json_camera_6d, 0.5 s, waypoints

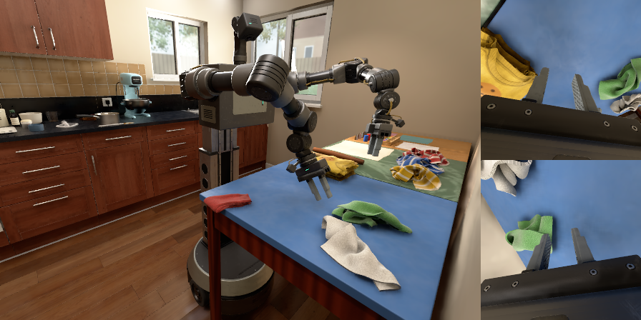R 294 126 795, 38 92 -11, -59 33 74, 34. L 548 -31 928, -13 97 20, -14 18 -97, 39. Base. Camera 1266, 2 -94 -33
{"right": {"position": [0.294, 0.126, 0.795], "rotation": [-0.715, 0.219, -0.664, -0.586, 0.331, 0.740], "gripper": 0.034}, "left": {"position": [0.548, -0.031, 0.928], "rotation": [0.981, 0.158, -0.110, -0.138, 0.184, -0.973], "gripper": 0.039}, "base": [0.000, 0.000, 0.000]}

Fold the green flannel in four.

{"right": {"position": [0.313, 0.128, 0.761], "rotation": [-0.702, 0.217, -0.678, -0.691, 0.024, 0.723], "gripper": 0.034}, "left": {"position": [0.548, -0.031, 0.928], "rotation": [0.981, 0.158, -0.110, -0.138, 0.184, -0.973], "gripper": 0.039}, "base": [0.000, 0.000, 0.000]}
